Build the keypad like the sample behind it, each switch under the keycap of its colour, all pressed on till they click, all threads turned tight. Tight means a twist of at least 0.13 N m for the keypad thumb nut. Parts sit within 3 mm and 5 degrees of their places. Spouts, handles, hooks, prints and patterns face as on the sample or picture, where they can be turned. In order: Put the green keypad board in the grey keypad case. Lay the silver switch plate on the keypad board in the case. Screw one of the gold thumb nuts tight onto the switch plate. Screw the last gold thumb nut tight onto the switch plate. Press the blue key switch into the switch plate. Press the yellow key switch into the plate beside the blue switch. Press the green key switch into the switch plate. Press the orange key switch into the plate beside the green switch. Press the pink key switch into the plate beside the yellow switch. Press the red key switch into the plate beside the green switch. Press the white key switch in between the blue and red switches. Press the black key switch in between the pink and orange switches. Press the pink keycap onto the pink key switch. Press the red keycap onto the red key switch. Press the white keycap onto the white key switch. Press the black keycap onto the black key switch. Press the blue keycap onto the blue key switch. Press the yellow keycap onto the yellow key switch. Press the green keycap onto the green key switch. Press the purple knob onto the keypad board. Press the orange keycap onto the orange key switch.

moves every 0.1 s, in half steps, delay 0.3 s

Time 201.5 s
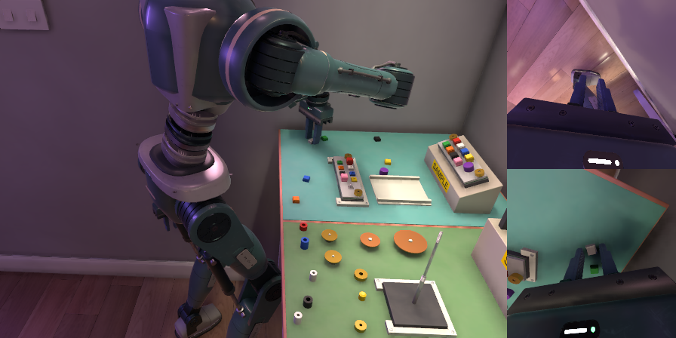C535 R551660517500600499450501587029e579585451 L428764528499600498584502554021e452638522

hold
hold
hold
hold
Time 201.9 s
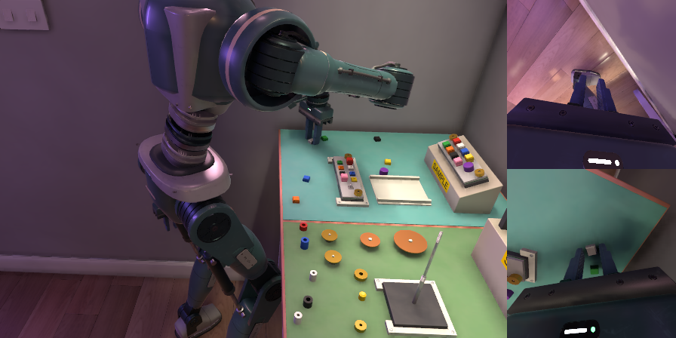C535 R551660517500600499450501587024e579585451 L428764528499600498584502554021e452638522

R500500500500500500495
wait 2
R502480500
R502462496500498500500
R509452482500484500500
R517454463500470500500
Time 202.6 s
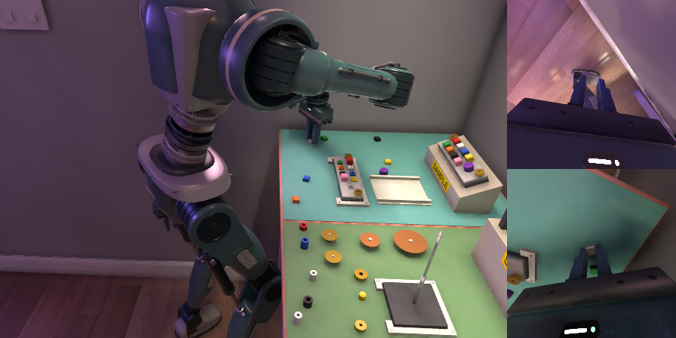C535 R551660517500600499450501587016e579585451 L428764528499600498584502554021e452638522

R526464449500464500500
R528478439498462500500
R530490435498462500500
R532498437500462500500
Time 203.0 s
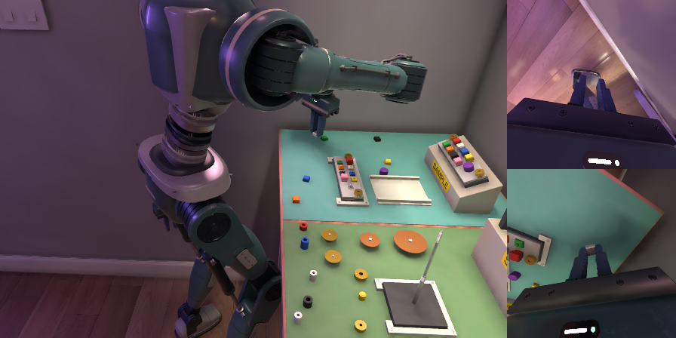C535 R554650512501600500438500578016e582579446 L428764528499600498584502554021e452638522

R532500435500464500500
R532500435500464500500
R532500435500462500500
R532502435498462500500
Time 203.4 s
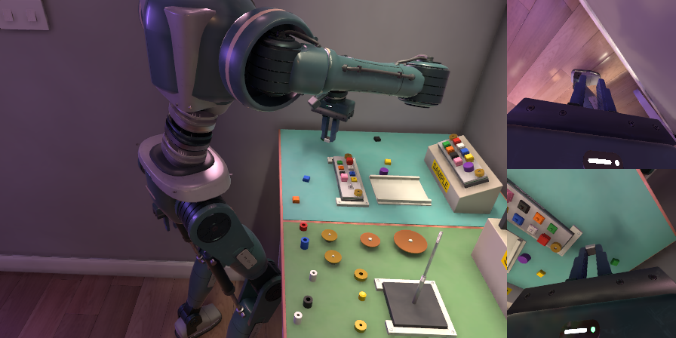C535 R561648498500600500418501557016e587575432 L428764528499600498584502554021e452638522

R532504435498462500500e500482438
R530504439500462500500e498480436
R524508449500464500500
R517512463498466500500
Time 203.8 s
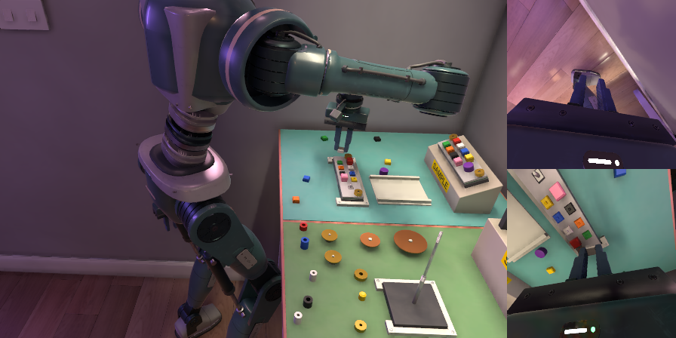C535 R568648483500600499405501532016e589572417 L428764528499600498584502554021e452638522

R509508482498478500500
R504502494
hold
hold
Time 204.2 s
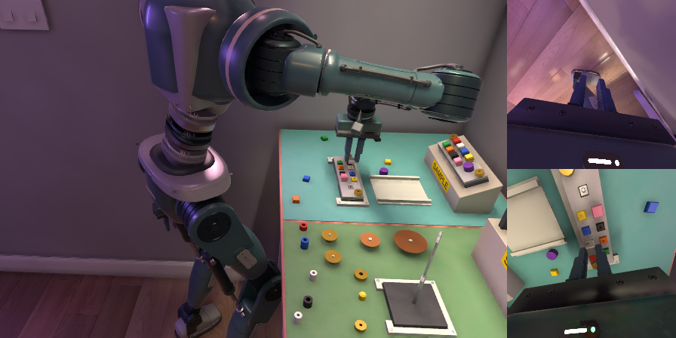C535 R572650474500600499400500506016e588570406 L428764528499600498584502554021e451638522

R500506500
R500512500
R500514500
R500510500502500500500
R500508500
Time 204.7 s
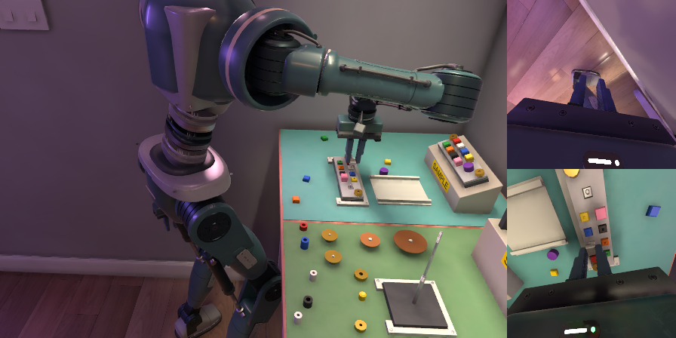C535 R573650473500600499400500505016e588570405 L428764528499600498584502554021e451638522

R500508500
hold
hold
R500502500
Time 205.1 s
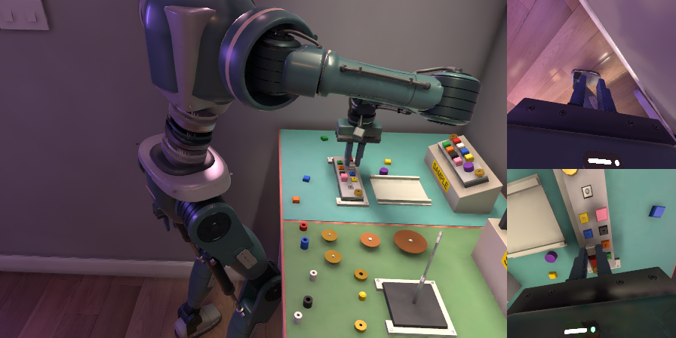C535 R573653473500600499400500505016e588571405 L428764528499600498584502554021e451638522

R502500500500500500510
R502498500500500500504
hold
hold
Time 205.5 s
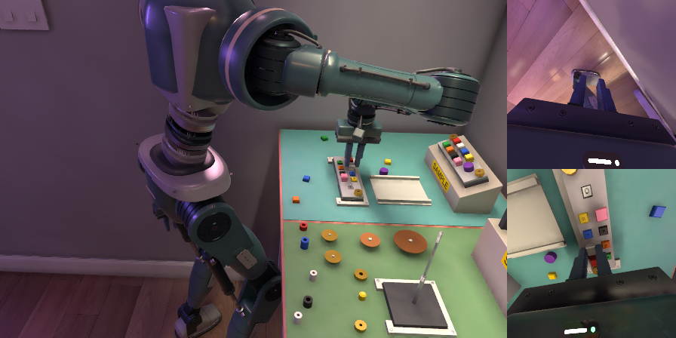C535 R573653473500600499400500505016e588571405 L428764528499600498584502554021e451638522

hold
R498492500
R498486498500500498487
R500488500
hold
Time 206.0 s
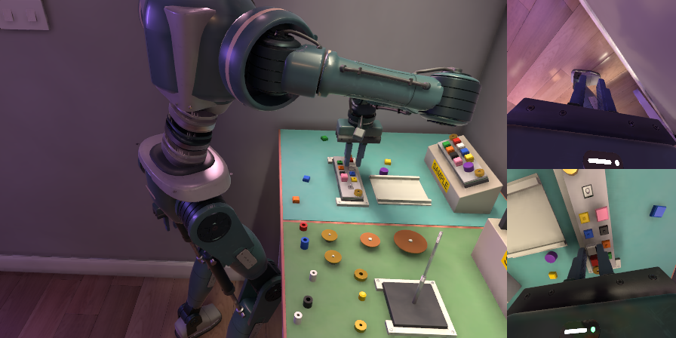C535 R573653473500600499400500505020e588571405 L428764528499600498584502554021e451638522

hold
R500502500
R500506500
R500510500
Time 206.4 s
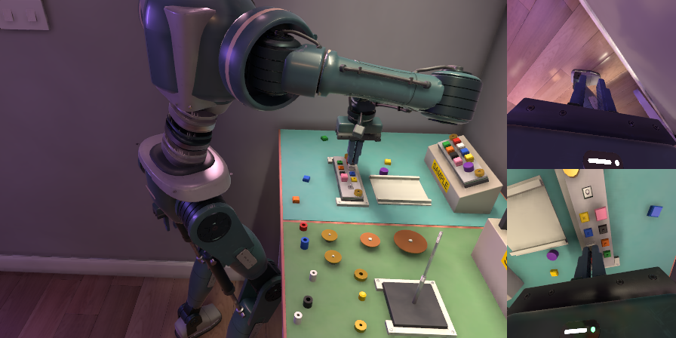C535 R573651473501600499400501505005e588570405 L428764528499600498584502554021e451638522

R500514500
R500518500
R500528498
R500536498
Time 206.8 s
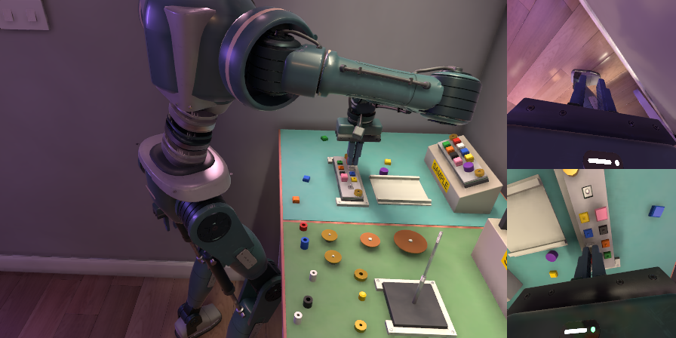C535 R573652473501600499400501505005e588570405 L428764528499600498584502554021e451638522

R500536498
hold
hold
R500518498
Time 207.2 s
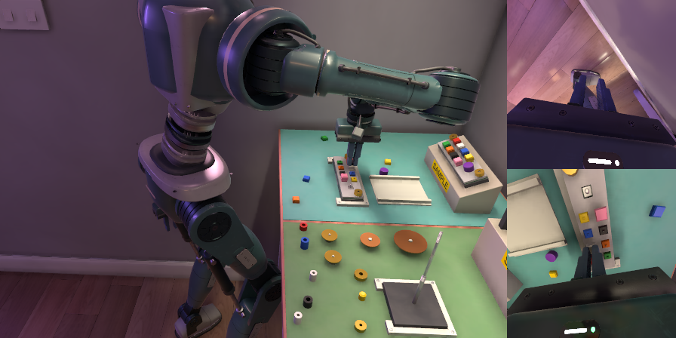C535 R573652473502600500400502505005e588571405 L428764528500600498584501554021e451638522

R500498500
R504484506
R510474516502502500524
R519478529500516500500
R527490541500530500500
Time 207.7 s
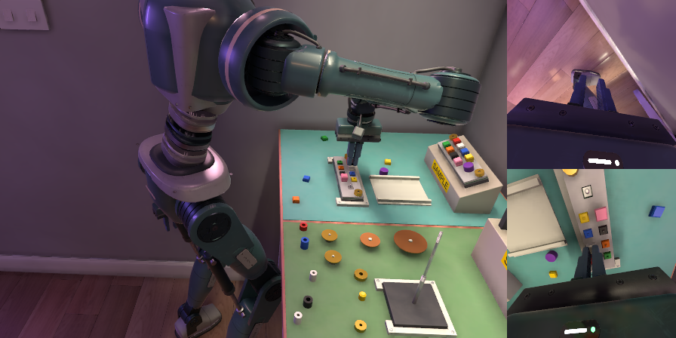C535 R573652473501600499400501505005e588571405 L427764528499600498584502554021e451638522

R529496547500536500500
R529498547500536500500
R529500547500536500500
R531500545500536500500
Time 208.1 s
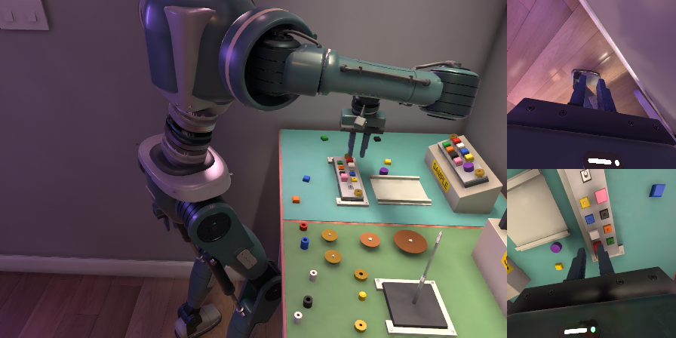C535 R577648479501600499401501516026e589570409 L428764528499600498584502554021e451638522

R531500547502536500500
R531500547502536500500
R529500545500536500500
R531500545500536498500
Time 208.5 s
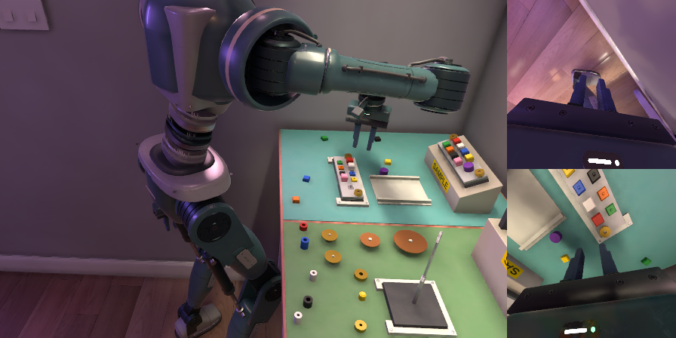C535 R583647489500600499410501543029e589571418 L428764528499600498584502554021e451638522

R531502545500536498500
R529500545500536500500
R529500545500536500500
R531502545500536498500
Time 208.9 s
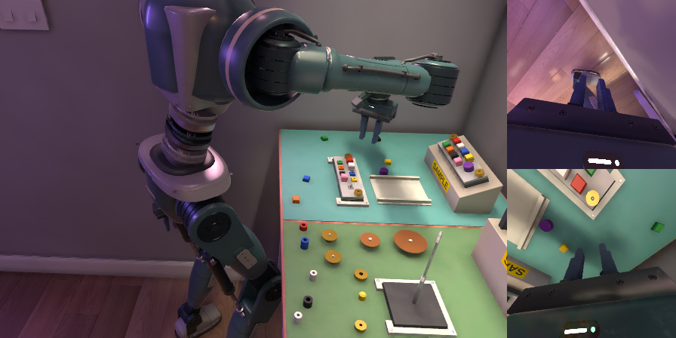C535 R590647500500600499425501566029e588572428 L428764528499600498584502554021e451638522

R531504547502536498500
R531506547502536500500
R529512545500536500500
R527520541500536500500
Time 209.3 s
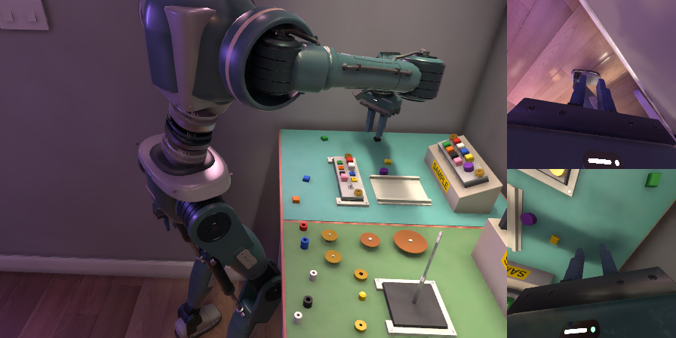C535 R597648509500600498446502584029e586574438 L428764528499600498584502554021e451638522

R521526531500536498500
R513530520500534498500
R506520508502522498500
R502508502
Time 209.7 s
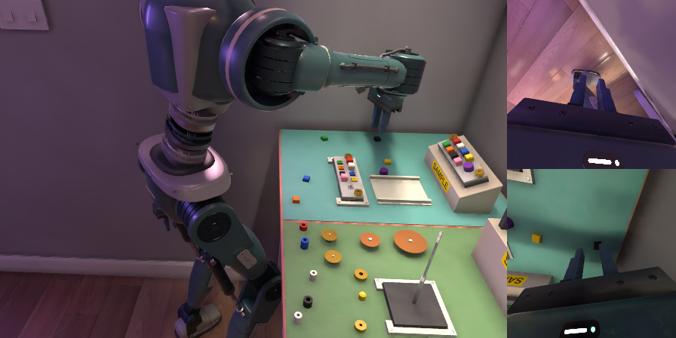C535 R603650519500600499471501596029e581577451 L428764528499600498584502554021e451638522

R502500500500500500500
hold
hold
R498512500
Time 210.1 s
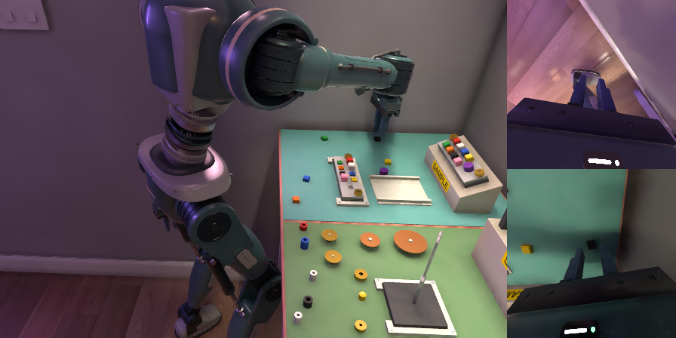C535 R605654522501600499487501599029e578579455 L428764528499600498584502554021e451638522

R500524500500502500500
R500524500
R500520500
R500512500
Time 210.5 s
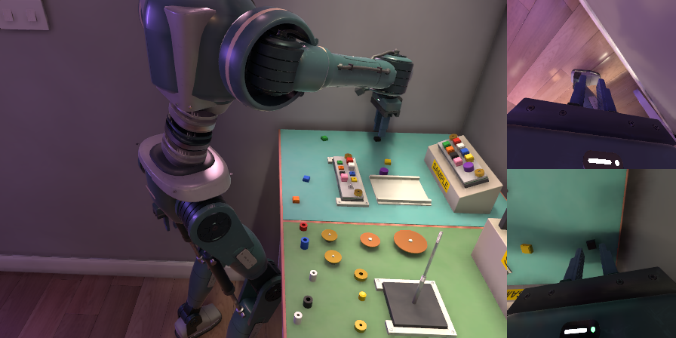C535 R605655522500600499487501599029e578580455 L428764528499600498584502554021e451638522

R500506500
hold
R500500500500500500484
R500500500
